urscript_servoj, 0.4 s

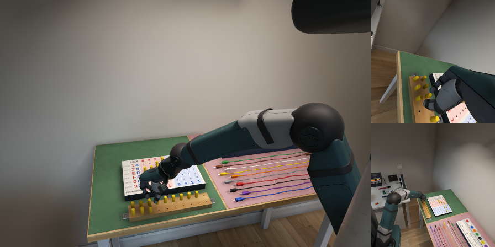R joints -54 23 104 16 0, 391 484 72, 0 0 -100, 58 81 0, 10, tips 15 29 124, 15 65 125, 7 44 74. Torso joints 488. Camera -274 411 692, 89 -5 -45, -4 -100 3
servoj([-0.9445, 0.4071, 1.8171, 0.2726, -0.0023])
rq_move(228)
set_thumb([0.015, 0.029, 0.124])
set_index([0.015, 0.065, 0.125])
set_middle([0.007, 0.044, 0.074])
set_torso([0.488])

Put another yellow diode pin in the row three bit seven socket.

servoj([-0.9602, 0.4376, 1.8518, 0.2057, 0.0053])
set_index([0.015, 0.065, 0.126])
